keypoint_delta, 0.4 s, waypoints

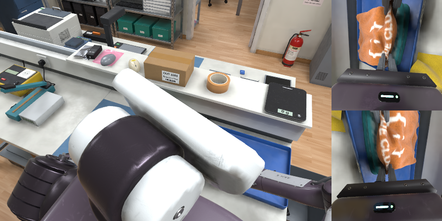R 249 901 527, 14 76 63, 30 -64 71, 7. L 138 901 575, 50 74 46, -31 64 -70, 7. Base. Camera 975, -1 72 70, 100 1 0

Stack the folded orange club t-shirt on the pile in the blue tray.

R499502498501496502499502496 L499501497501498504498504497 B500500500
